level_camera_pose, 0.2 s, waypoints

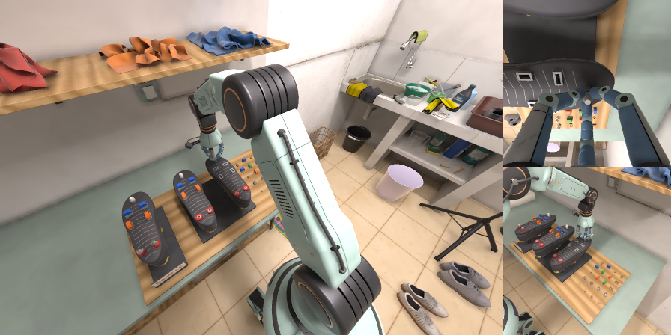R -167 532 537, 0 100 0, -13 0 99, 10, tips 0 -12 146, 11 7 146, -13 7 146. Base. Camera 714, 0 75 67, 100 0 0
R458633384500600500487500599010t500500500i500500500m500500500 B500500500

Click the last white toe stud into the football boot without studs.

R458634384500600500487500599000t500512494i484491491m515491491
